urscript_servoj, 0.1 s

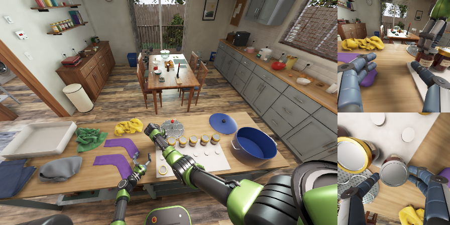R joints -30 32 54 -40 -86 -89, 612 0 981, 0 0 -100, -52 85 0, 61, tips 0 -39 146, 12 39 147, -12 39 147. L joints 6 -16 78 104 -54 -26, 513 148 977, 99 -11 -12, -11 -99 0, 76, tips 0 47 145, 12 -46 147, -12 -46 146. Torso joints 826. Base. Camera 114 -8 1834, 70 -8 -71, -11 -99 0
servoj([-0.5168, 0.5546, 0.9401, -0.6980, -1.4936, -1.5476]) # right
rq_move(132) # right
set_thumb([0.000, -0.039, 0.146]) # right
set_index([0.012, 0.039, 0.147]) # right
set_middle([-0.012, 0.039, 0.147]) # right
servoj([0.0987, -0.2767, 1.3664, 1.8172, -0.9461, -0.4496]) # left
rq_move(102) # left
set_thumb([0.000, 0.047, 0.145]) # left
set_index([0.012, -0.046, 0.147]) # left
set_middle([-0.012, -0.046, 0.146]) # left
set_torso([0.826])
set_base([0.000, 0.000, 0.0000])

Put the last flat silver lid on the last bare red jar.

servoj([-0.5154, 0.5554, 0.9356, -0.6983, -1.4897, -1.5454]) # right
rq_move(163) # right
set_thumb([0.000, -0.036, 0.146]) # right
set_index([0.012, 0.036, 0.147]) # right
set_middle([-0.012, 0.036, 0.147]) # right
set_thumb([0.000, 0.048, 0.145]) # left
set_index([0.012, -0.046, 0.146]) # left
set_base([0.000, 0.000, -0.0001])
